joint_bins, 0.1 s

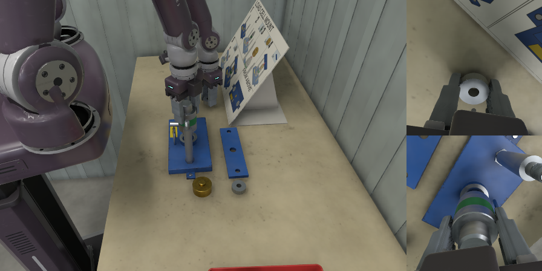R joints -32 13 55 91 -1 21 95, 338 -15 123, -1 -1 -100, -88 -48 1, 52. L joints -5 47 39 72 -1 21 19, 469 156 25, 0 0 -100, 23 -97 0, 35. Torso joints 803. Base. Camera 158 -638 618, 25 70 -67, 93 -36 -2

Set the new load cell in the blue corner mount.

128 131 129 127 128 125 118 91 128 128 128 128 128 128 128 69 128 128 128 128
